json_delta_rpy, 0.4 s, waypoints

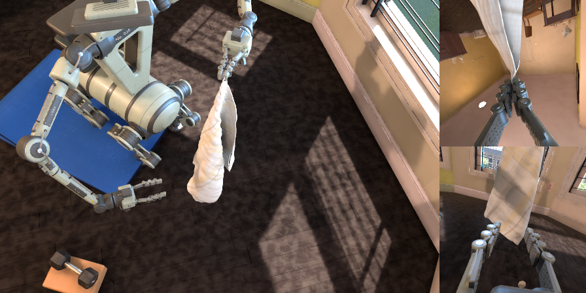R 488 -297 341, 53 84 -14, 85 -53 0, 50. L 609 -60 931, 32 -95 5, 95 32 6, 2. Camera 1000 -649 1728, -27 42 -87, 80 60 4

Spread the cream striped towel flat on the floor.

{"right": {"position": {"x": -8.4, "y": -13.4, "z": -3.4}, "rotation": {"roll": 0.0, "pitch": 0.1, "yaw": 2.1}}, "left": {"position": {"x": -25.3, "y": -8.5, "z": 5.2}, "rotation": {"roll": 7.8, "pitch": 1.4, "yaw": -15.4}, "grip": 0.00}}
